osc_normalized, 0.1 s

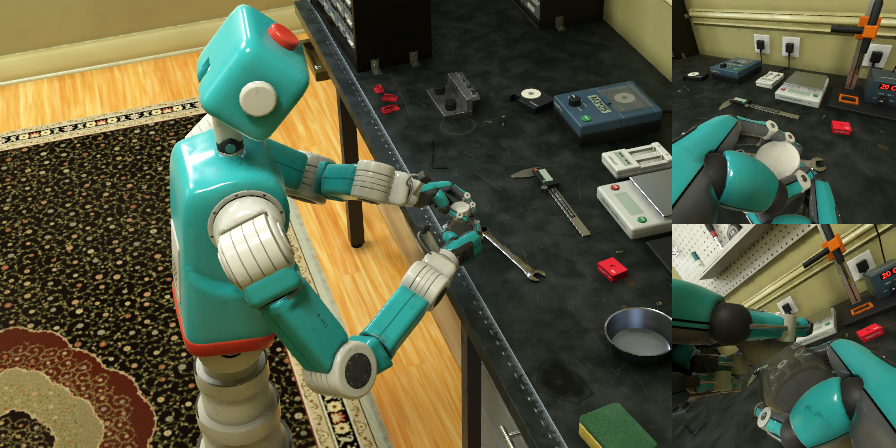R 406 59 107, 17 98 -5, 98 -17 6, 13, tips 9 14 79, 13 39 80, 5 35 81, -8 39 78, -18 49 72. L 406 27 141, 56 -57 -60, -71 -71 0, 10, tips 14 -20 81, 17 -40 82, 6 -41 83, -7 -32 41, -14 -27 34. Camera -71 -1331 1165, 16 80 -58, 97 -24 -7

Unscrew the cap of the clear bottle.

[0.000, 0.000, 0.000, 0.000, 0.000, 0.000, 1.00, 0.008, -0.002, -0.005, -0.003, 0.007, 0.008, 0.000, 0.000, 0.000, 0.000, 0.000, 0.000, 0.000, 0.000, 0.000, 0.000, 0.000, 0.000, 0.000, 0.000, 0.000, 0.18, -0.004, 0.054, 0.001, 0.007, -0.052, 0.001, 0.001, -0.057, -0.003, 0.000, 0.011, 0.013, 0.000, 0.006, 0.004]
